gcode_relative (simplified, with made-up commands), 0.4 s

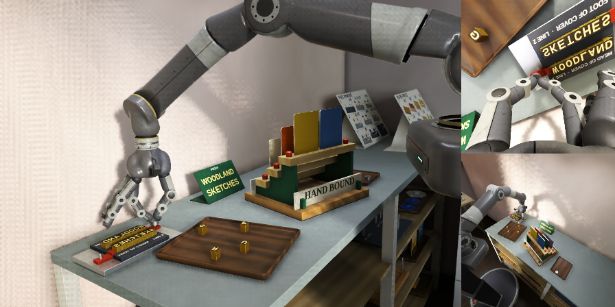R 766 -119 938, 2 1 -100, 81 59 2, 0, tips 0 -14 176, 30 115 165, 0 9 178, -30 115 165. Base. Camera 293 763 1297, 27 -94 -21, -96 -26 -5

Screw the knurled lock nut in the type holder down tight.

G91 G1 X0.3 Y-2.5 Z0.2 A0.1 B0.0 C-46.6 S0.0
M100 (index) 0.0 -9.6 5.8
M100 (ring) 0.0 -6.4 3.9
